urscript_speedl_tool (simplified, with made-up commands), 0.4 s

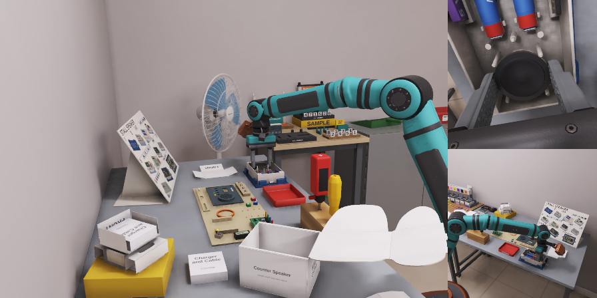R 134 468 1500, 0 100 0, -98 0 -20, 55. Camera 515, -1 26 97, 100 4 0

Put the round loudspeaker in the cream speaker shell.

speedl(in_tool([0.000, 0.000, 0.001, 0.00, 0.00, 0.00]), a=5)
rq_move(92)
